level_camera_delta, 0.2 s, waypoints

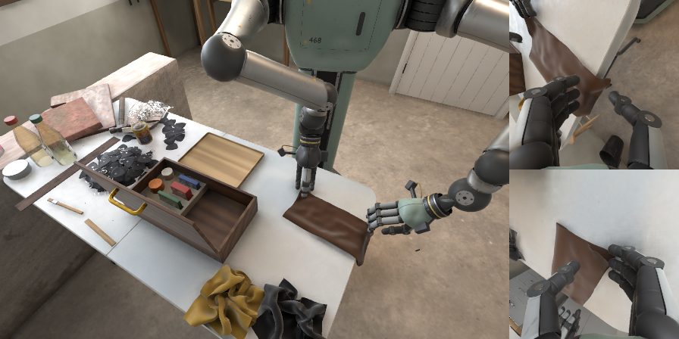R 130 694 536, -7 89 -46, 17 46 87, 44, tips 0 -31 145, 23 29 147, 0 30 146, -23 30 147. L 325 698 397, -56 81 14, 81 58 -13, 43, tips 0 31 145, 23 -30 147, 0 -29 147, -23 -29 147. Base. Camera 729, -3 74 67, 100 4 0

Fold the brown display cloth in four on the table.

R500497504500500500501t500499500i500500500m500500500r500500500 L503499498500500500501t500501500i500500500m500500500r500500500 B500500500
